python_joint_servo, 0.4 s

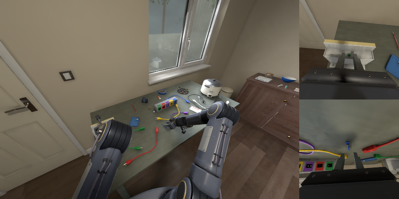R joints 41 46 8 92 57 24 57, 566 -372 49, 61 35 -71, -50 87 0, 28. L joints -48 72 -60 95 140 10 83, 658 145 125, 75 16 -65, 20 -98 0, 26. Torso joints 523. Base. Camera 56 -31 772, 76 -27 -60, -33 -94 0
right.servo_j([0.718, 0.802, 0.145, 1.606, 0.986, 0.417, 0.993])
right.gripper.move(0.028)
left.servo_j([-0.839, 1.255, -1.041, 1.659, 2.438, 0.172, 1.445])
left.gripper.move(0.026)
torso.move(0.523)
base.move(0.000, 0.000, 0.000)

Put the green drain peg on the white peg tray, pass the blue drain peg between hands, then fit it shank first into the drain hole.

right.servo_j([0.704, 0.879, 0.160, 1.552, 0.999, 0.384, 0.978])
left.servo_j([-0.808, 1.306, -1.043, 1.610, 2.461, 0.177, 1.458])
